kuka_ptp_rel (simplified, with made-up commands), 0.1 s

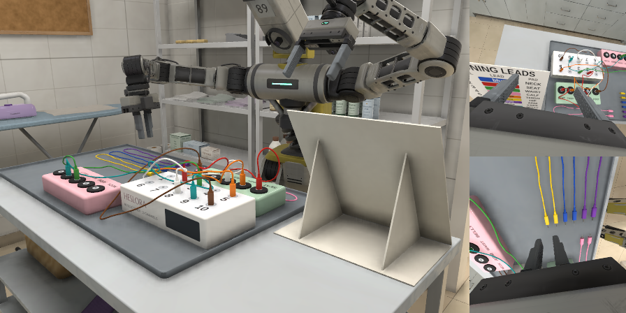R joints 103 58 -94 94 -77 90 132, 465 -282 138, 2 15 -99, -100 9 0, 21. L joints 122 62 -87 99 -85 84 25, 503 282 339, 60 -16 -79, -26 -97 0, 110. Torso joints 372. Base. Camera 1294 659 388, -78 -57 -26, -58 81 -2

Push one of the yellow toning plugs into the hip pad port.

R: PTP_REL {A1 -0.24, A2 0.53, A3 -0.01, A4 0.51, A5 -0.23, A6 -0.79, A7 0.24}
L: PTP_REL {A1 0.04, A2 -0.02, A3 0.01, A4 0.06, A5 -0.01, A6 0.04, A7 0.07}
